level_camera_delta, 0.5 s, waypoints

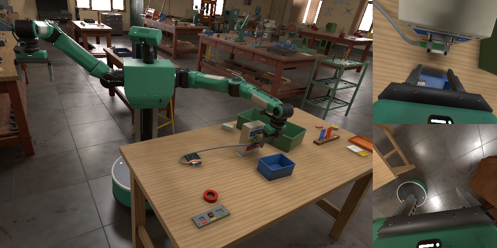R -643 380 1071, 0 100 0, -97 0 -24, 110. L 469 644 1081, -9 98 18, 87 -1 49, 66. Base. Camera 766, 4 46 89, 100 -8 0

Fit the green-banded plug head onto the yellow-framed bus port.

R500500500 L499470499500492500500 B500500500
